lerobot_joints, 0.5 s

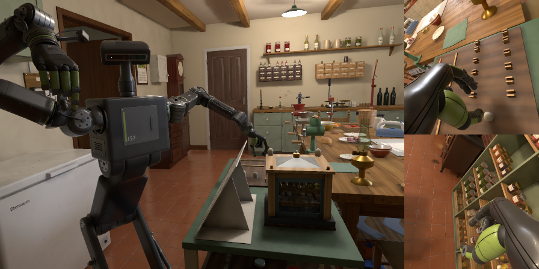R joints 10 117 25 110 112 -78 29, 373 -357 488, 0 0 -100, 100 0 0, 22, tips 15 21 124, 15 72 125, 6 43 74, -10 40 66, -21 39 60. L joints 67 121 -93 116 51 -47 75, 233 628 151, 1 0 -100, -53 -85 0, 36, tips 15 -21 124, 24 -72 125, 6 -72 125, -10 -41 65, -21 -39 60. Torso joints 436. Base. Camera 1015 -582 514, -70 70 -17, 71 70 -4
{"right_j1.pos": 10.2, "right_j2.pos": 117.1, "right_j3.pos": 25.2, "right_j4.pos": 109.5, "right_j5.pos": 111.7, "right_j6.pos": -78.4, "right_j7.pos": 29.4, "right_grip.pos": 23, "right_thumb_x.pos": 14.6, "right_thumb_y.pos": 21.1, "right_thumb_z.pos": 124.2, "right_index_x.pos": 15.2, "right_index_y.pos": 72.0, "right_index_z.pos": 125.1, "right_middle_x.pos": 6.0, "right_middle_y.pos": 43.5, "right_middle_z.pos": 74.4, "right_ring_x.pos": -10.0, "right_ring_y.pos": 40.1, "right_ring_z.pos": 65.9, "right_little_x.pos": -21.3, "right_little_y.pos": 39.3, "right_little_z.pos": 59.5, "left_j1.pos": 67.4, "left_j2.pos": 121.5, "left_j3.pos": -93.0, "left_j4.pos": 115.8, "left_j5.pos": 51.4, "left_j6.pos": -47.0, "left_j7.pos": 74.8, "left_grip.pos": 37, "left_thumb_x.pos": 14.9, "left_thumb_y.pos": -21.3, "left_thumb_z.pos": 124.0, "left_index_x.pos": 23.7, "left_index_y.pos": -72.4, "left_index_z.pos": 125.3, "left_middle_x.pos": 6.4, "left_middle_y.pos": -72.0, "left_middle_z.pos": 125.4, "left_ring_x.pos": -9.6, "left_ring_y.pos": -40.7, "left_ring_z.pos": 65.4, "left_little_x.pos": -21.2, "left_little_y.pos": -39.3, "left_little_z.pos": 59.6, "t1.pos": 436.1, "forward.pos": 0.0, "left.pos": 0.0, "turn_left.pos": 0.0}

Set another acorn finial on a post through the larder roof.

{"right_j1.pos": 10.2, "right_j2.pos": 117.2, "right_j3.pos": 25.3, "right_j4.pos": 109.4, "right_j5.pos": 111.8, "right_j6.pos": -78.5, "right_j7.pos": 29.3, "right_grip.pos": 22, "right_thumb_x.pos": 14.8, "right_thumb_y.pos": 21.0, "right_thumb_z.pos": 124.2, "right_index_x.pos": 15.0, "right_index_y.pos": 72.2, "right_index_z.pos": 125.1, "right_middle_x.pos": 6.0, "right_middle_y.pos": 43.5, "right_middle_z.pos": 74.5, "right_ring_x.pos": -10.1, "right_ring_y.pos": 40.1, "right_ring_z.pos": 65.9, "right_little_x.pos": -21.0, "right_little_y.pos": 39.3, "right_little_z.pos": 59.7, "left_j1.pos": 73.2, "left_j2.pos": 119.0, "left_j3.pos": -112.6, "left_j4.pos": 111.4, "left_j5.pos": 33.6, "left_j6.pos": -39.6, "left_j7.pos": 89.4, "left_grip.pos": 37, "left_thumb_x.pos": 14.9, "left_thumb_y.pos": -21.4, "left_thumb_z.pos": 124.0, "left_index_x.pos": 23.7, "left_index_y.pos": -71.7, "left_index_z.pos": 125.1, "left_middle_x.pos": 6.5, "left_middle_y.pos": -72.0, "left_middle_z.pos": 125.1, "left_ring_x.pos": -9.7, "left_ring_y.pos": -40.7, "left_ring_z.pos": 65.3, "left_little_x.pos": -21.0, "left_little_y.pos": -39.4, "left_little_z.pos": 59.7, "t1.pos": 435.2, "forward.pos": -0.2, "left.pos": 0.2, "turn_left.pos": 0.0}
